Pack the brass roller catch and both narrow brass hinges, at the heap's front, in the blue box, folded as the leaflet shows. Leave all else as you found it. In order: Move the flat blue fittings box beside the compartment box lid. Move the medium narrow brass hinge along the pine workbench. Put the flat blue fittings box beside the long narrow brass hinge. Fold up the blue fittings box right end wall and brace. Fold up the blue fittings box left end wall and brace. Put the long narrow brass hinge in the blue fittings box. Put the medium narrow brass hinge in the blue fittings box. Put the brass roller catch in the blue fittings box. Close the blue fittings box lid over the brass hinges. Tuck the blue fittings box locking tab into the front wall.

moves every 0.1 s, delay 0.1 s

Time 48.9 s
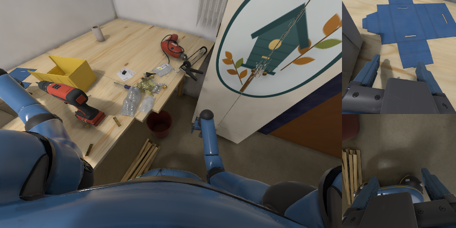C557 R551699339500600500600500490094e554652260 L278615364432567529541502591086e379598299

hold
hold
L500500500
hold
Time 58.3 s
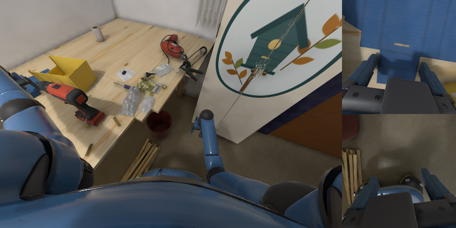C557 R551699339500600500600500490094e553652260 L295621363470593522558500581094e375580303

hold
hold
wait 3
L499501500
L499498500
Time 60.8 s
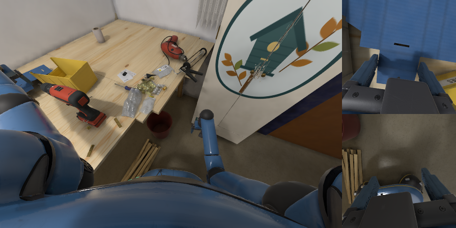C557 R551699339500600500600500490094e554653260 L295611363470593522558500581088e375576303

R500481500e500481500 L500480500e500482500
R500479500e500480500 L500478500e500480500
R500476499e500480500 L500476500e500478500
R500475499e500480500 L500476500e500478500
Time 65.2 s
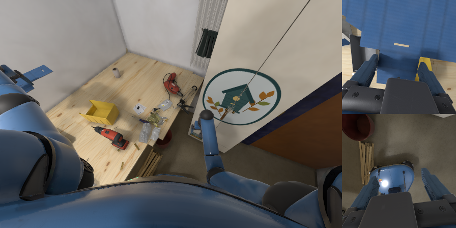C557 R551700339500600500600500490094e554652260 L295611363470593522558500581088e375575303

R500499500
hold
hold
R506498495501495500460 L504507489500499500500
R513496490502490501460 L507516477500498500500
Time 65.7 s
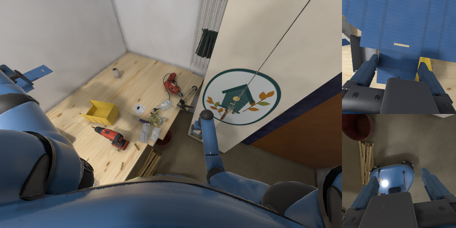C557 R551699338500600500600500491094e554652260 L295611363470593522558500582088e375575303

R518495486502487501460 L510524468500497500500
R520494484502484501500 L512525464500496500500
R521495483502483501500 L513527463500496500500
R521495483503484501460 L512527463500496500500
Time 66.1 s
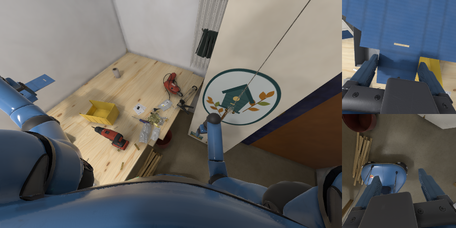C557 R560697332498600503599502513074e555653253 L300621349468592521554500584088e378598297

R521495484503484501460 L512527463500496499500
R520495484502483501460 L512527463500496499500
R520495484502483501460 L512527464499497500500
R520496484502484501460 L512527464499497500500
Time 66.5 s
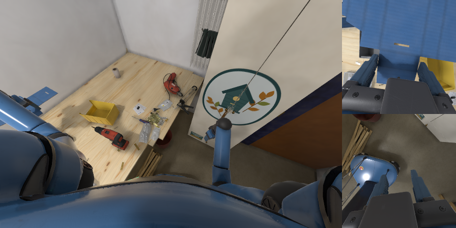C557 R569695325494600506592503538043e556654246 L305633333467592519549499587088e384616287

R521496484502484501464 L513527464500496500500
R521495483503484501500 L514526464500496500500
R521495483503484501500 L516525465500496500500
R521495483502483501500 L517525465500496500500
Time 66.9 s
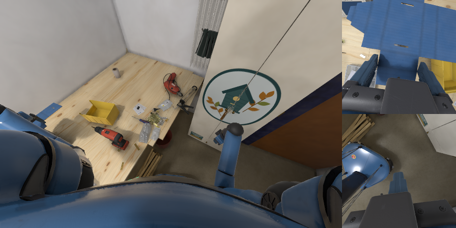C557 R578693318490599509580502560000e556654241 L311645317466592517544500590088e392630277

R521495484502483501500 L519523467500496499500
R521495484502484501500 L520521469500496499500
R521495484502484501500 L521520469499496500500
R520495484502484501500 L522519470499497500500
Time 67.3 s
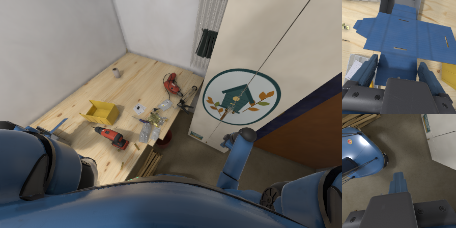C557 R587691311486599509562501578000e555654239 L320655302465593515538499592088e402640268

R517495487502486501500 L523518471500497500500
R513496490501489501500 L525518472500496500500
R507498494501494500500 L526518472500496500500
L526517472500496500500
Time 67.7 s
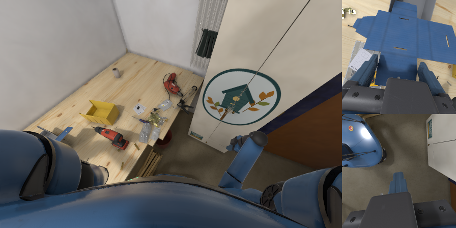C557 R594689305482598509546500589000e556654240 L330663289464592513533500594088e415648260

L526517471499496499500
L526517471499496499500
L527517472500496500500
L527517473500496500500
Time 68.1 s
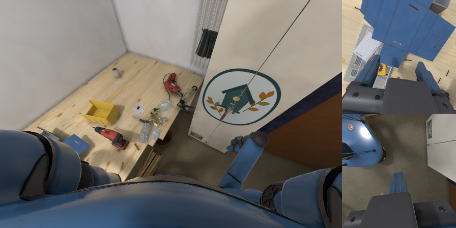C557 R594689305483598509546500589000e556654240 L342671277464593511528499596079e431653253

L527516473499496500500
L526516473499496500500
L523515475500497500500
L519512480500498500500
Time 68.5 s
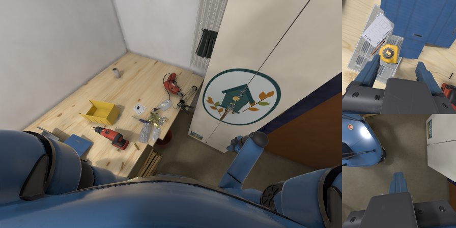C557 R594689305483598509546500589000e556654240 L354678265463592509522500597079e447654249

L510507489
hold
L500501500500499499500
L500500500
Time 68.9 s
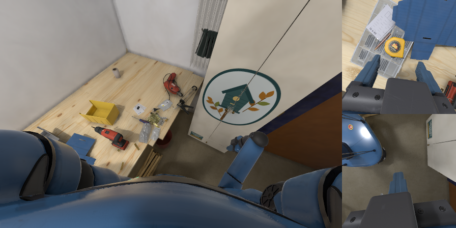C557 R594689305483598509546500589000e556654240 L358681261463592508521500598079e454654248

hold
L500499500
L500500503 B499500502
L500500507500501500500 B498499504
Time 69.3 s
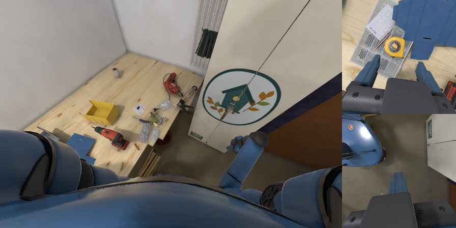C557 R594689305483598509546500589000e556654240 L358681261463593508520499598079e454654248

L499500511500502500500 B496497507
L500499515500502500500 B495496510
L501499519500503500500 B493495513
L500499523500503500500 B492495515
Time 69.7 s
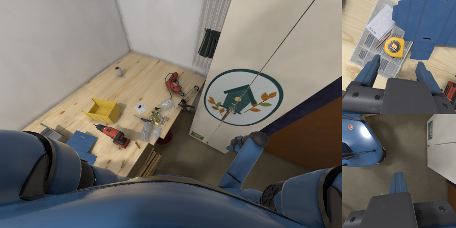C557 R594689305483598509546500589000e556654240 L358681267464593509523500597079e453654248

L500499526500503500500 B491494517
L501500529501504500500 B491493518
L502501531501505500500 B490492520
R501500500 L502499532500505500500 B489492522
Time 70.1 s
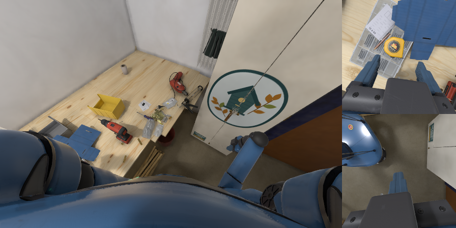C557 R594689305483598509546500589000e556654240 L358681279464593511528500596079e451654249

L503499533500504500500 B489492522
L504500533501504500500 B489492522
L504500533501505500500 B489492522
L504500533500505500500 B489492522
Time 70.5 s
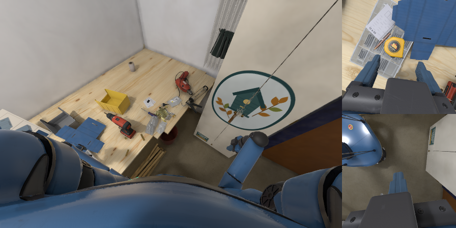C557 R594689305483598509546500589000e556654240 L359681294465593513535500594079e446654250

L504499531500504500500 B489493521
L505499529500504500500 B490493519
L505500526501504500500 B491494517
L505500523501503500500 B492494516
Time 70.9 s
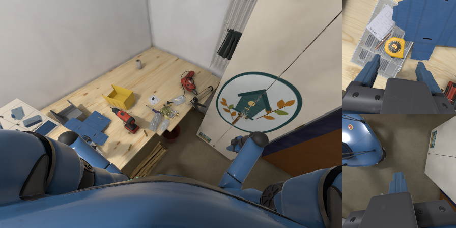C557 R594689305483598509546500589000e556654240 L361681307465593515541500591079e442654254

L504500519500503500500 B493495514
L503499516 B494496511
L503500512500501500500 B496498508
L501500507 B498498505
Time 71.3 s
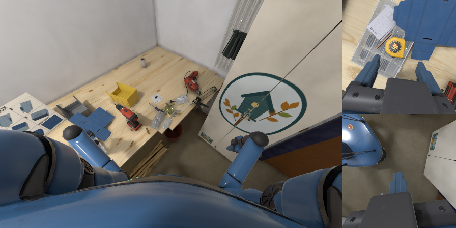C557 R594689305483598509546500589000e556654240 L363681315466593516544500590079e439654256

L500500503500501500500
L501500502
L502500502 B500500501
L502499503 B500500502
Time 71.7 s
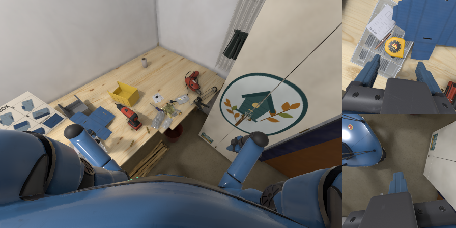C557 R594689305483598509546500589000e556654240 L364681317466593517545500589079e439654256

L502499503501501500500 B500501503
L503500503 B500501504
L504500504500501499500 B500500506
L505500506500502499500 B500500507
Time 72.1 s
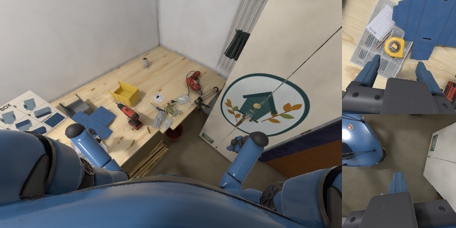C557 R594689305483598509546500589000e556654240 L365681318466592518546500589079e440654256

L506500507500502500500 B500501507
L506500507 B501501508
L506500508500502500500 B501500509
L507500509500503500500 B501500510
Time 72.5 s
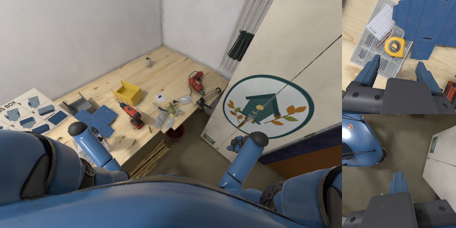C557 R594689305483598509546500589000e556654240 L367681321467593518548500588079e439654257

L509499509500502500500 B500501511
L510499510500502500500 B500501512
L509500511500503500500 B501501513
L510500511500503500500 B501501514
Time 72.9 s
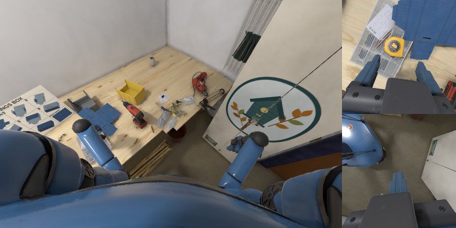C557 R594689305483598509546500589000e556654240 L371681326468593519551500586079e440654257

L512500512500503500500 B501501514
L513500513500503500500 B501500515
L513500513500503500500 B501501516
L514500513500504500500 B500501517
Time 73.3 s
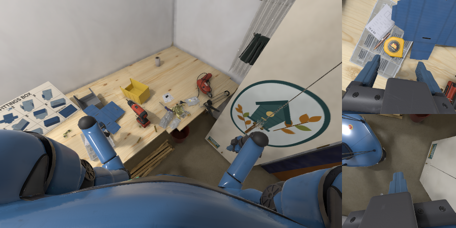C557 R594689305483598509546500589000e556654239 L377681331468593521555500583079e440654258

L514500513500504499500 B501501518
L515500513500504499500 B501501518
L516500514501504500500 B501501519
L517500515501504500500 B501501520
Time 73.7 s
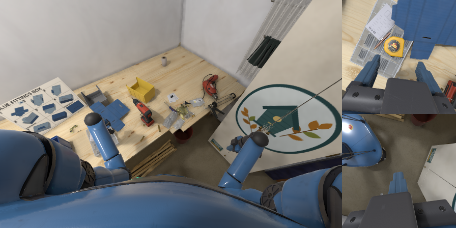C557 R594689305483598509546500589000e556654240 L383681337470593523560500580079e441654260

L518499515500504500500 B501501520
L518499515500504500500 B501501520
L519500515500504500500 B501501521
L520500515500504500500 B501502522
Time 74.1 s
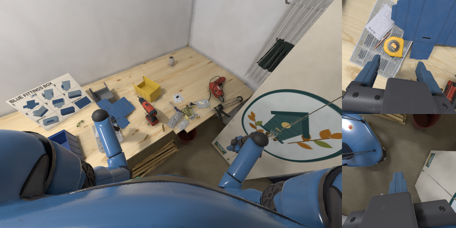C557 R594689305483598509546500589000e556654239 L391681344471593525565500576079e441653262

L521500515500505499500 B501502522
L521500514500505499500 B501501522
L521500514500505500500 B501501523
L522499514500505500500 B501502524
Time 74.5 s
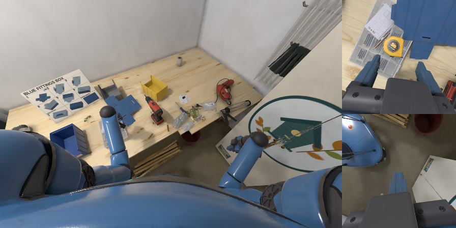C557 R594689305483598509546500589000e557654239 L401681351473593526570500571079e442653264

L523499514500505500500 B501502524
L523500514500505500500 B501501524
L524500514501505499500 B502501524
L525500513501505499500 B502501524
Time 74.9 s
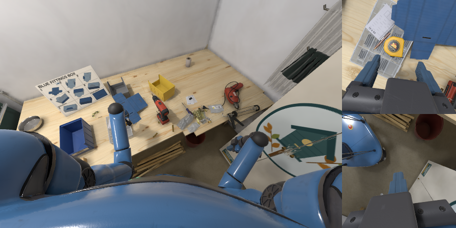C557 R594689305483598509546500589000e556654239 L411681357475593528575500566079e443653267

L525500513500505500500 B501502524
L525499513500505500500 B501502525
L525499512500505500500 B501501525
L525500511500505500500 B501501524
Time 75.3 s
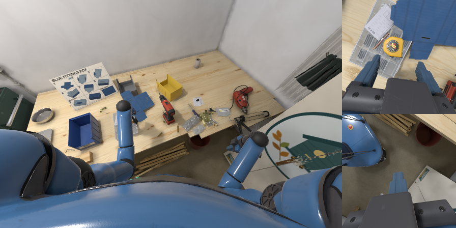C557 R594689305483598509546500589000e556654239 L422681363477593530580500560079e445652270

L526500511500505500500 B501502524
L526499510500505499500 B501502525
L526500510500505499500 B501501525
L526500509500505500500 B502501524
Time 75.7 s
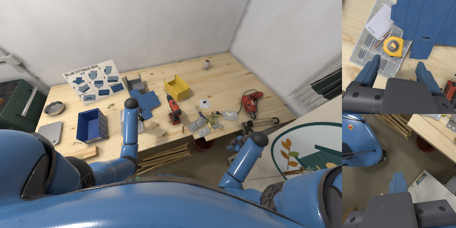C557 R594689305483598509546500589000e556654239 L434681368480593532584500554079e447651273

L526499509500505500500 B502501524
L526500508500505500500 B501502524
L526500507500505500500 B501502524
L525499507501505499500 B501501523
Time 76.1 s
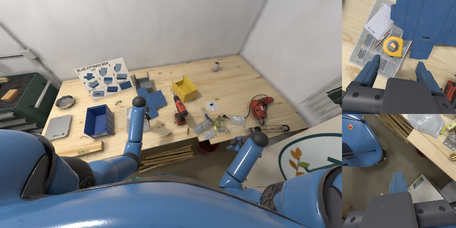C557 R594689305483598509546500589000e556654239 L445681371482593533588501547079e449650276

L525500506500505499500 B501501523
L525500505500505500500 B501502523
L525499505500504500500 B501502522
L524500505500504500500 B501501522
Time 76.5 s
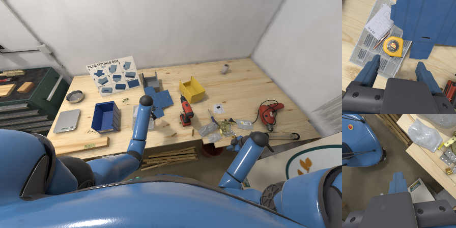C557 R594689305483598509546500589000e556654240 L456681374485593535591500541079e452649278

L524500505500505500500 B501501521
L523500504500505499500 B501501521
L523499503500504499500 B501501520
L522499502500504500500 B501501519
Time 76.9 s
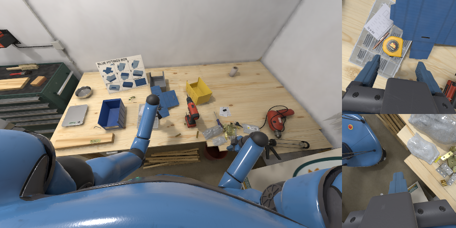C557 R594689305483598509546500589000e556654239 L467681376487593535594500534079e455648281

L522499502500504500500 B501501519
L520500502500504500500 B501501519
L520500502500503500500 B501501518
L519500502500503500500 B501501516
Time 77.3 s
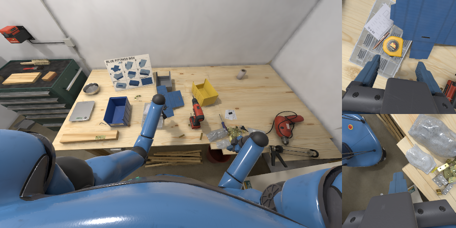C557 R594689305483598509546500589000e556654240 L477681377489593536596500529079e459647283

L518499501500503500500 B501501516
L517500500500504500500 B501501515
L516500500500503499500 B501501514
L516499500500503499500 B501501514
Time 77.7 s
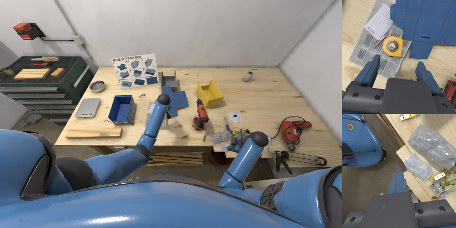C557 R594689305483598509546500589000e556654240 L485681378491593536597500524079e461646284

L515499500500503500500 B500501513
L513500500500502500500 B500501512
L512500500500502500500 B501501511
L511499500500502500500 B501500510
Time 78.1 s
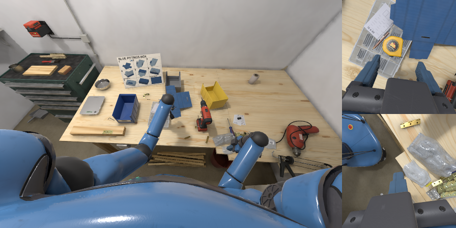C557 R594689305483598509546500589000e556654240 L491681378492593537598500520079e464645285

L511500500500502500500 B500500509
L510500500500502500500 B500500509
L508499499 B501501508
L507499499500501500500 B501501506
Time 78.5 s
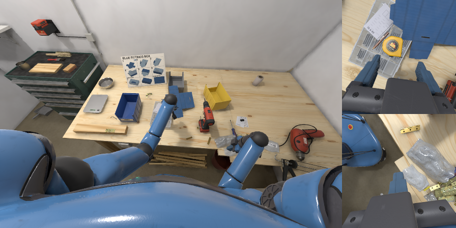C557 R594689305483598509546500589000e556654240 L495681378493593537598500518079e465644286

L505500500500501500500 B500500505
L504500500 B500500504
L504500499500501500500 B500500503
L503500499 B500500502
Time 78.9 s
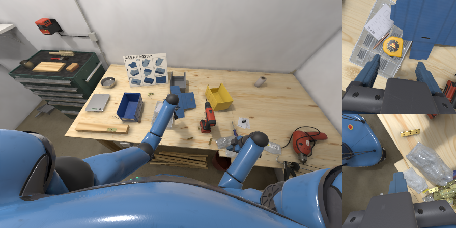C557 R594689305483598509546500589000e556654240 L498681378494593537599500516079e466644286

L502500499 B500500502
hold
hold
hold
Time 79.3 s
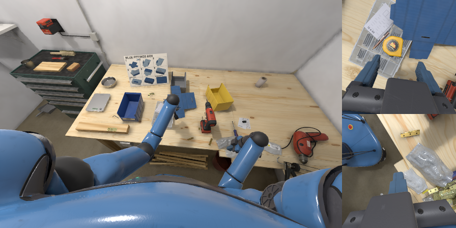C557 R594689305483598509546500589000e556654240 L499681378494593537599500516079e466644286

hold
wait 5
L501500499500501500460
L506503494499505501460
L511506489498509501460
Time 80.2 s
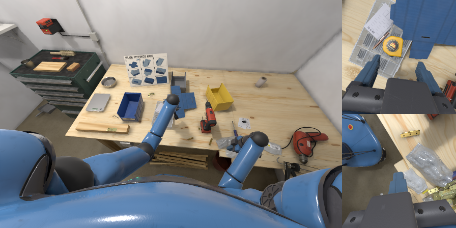C557 R594689305483598509546500589000e556654240 L499681378494593537599500515079e466644286

L516509485497513501500
L519510482497516502470
L519510482497517502500
L519510482496517501500
